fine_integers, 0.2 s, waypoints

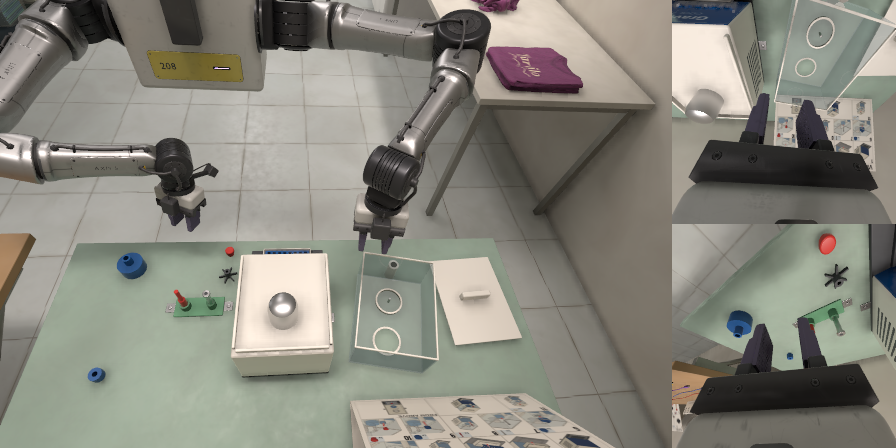R 372 -35 159, 19 -8 -98, 38 92 0, 34. L 520 390 289, 17 -3 -99, 15 99 0, 36. Base. Camera 894 244 877, -58 10 -81, 6 99 8
37234,-3541,15872,5759,28790,-594,3380,52033,39034,28869,2303,29633,-191,3577,0,0,0

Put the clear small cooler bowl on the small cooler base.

37098,-4520,15872,5917,28745,-590,3380,52845,38928,23364,2670,29356,-244,3577,-1,-3,0
